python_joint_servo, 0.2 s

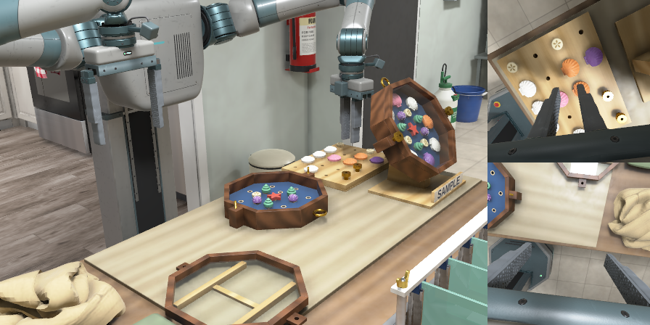R joints 112 69 -93 122 -74 101 -126, 463 -380 266, 0 0 -100, 0 -100 0, 128. L joints 111 48 -124 115 -85 68 -45, 542 276 97, 0 0 -100, 95 -30 0, 30. Torso joints 654. Base. Camera 1359 -962 566, -66 66 -34, 72 69 -5
right.servo_j([1.955, 1.206, -1.624, 2.128, -1.291, 1.755, -2.197])
right.gripper.move(0.128)
left.servo_j([1.934, 0.838, -2.162, 2.014, -1.480, 1.181, -0.787])
left.gripper.move(0.030)
torso.move(0.654)
base.move(0.000, 0.000, 0.000)

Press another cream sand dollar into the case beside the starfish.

right.servo_j([1.955, 1.205, -1.624, 2.127, -1.292, 1.755, -2.196])
left.servo_j([1.919, 0.947, -2.167, 1.940, -1.493, 1.214, -0.789])
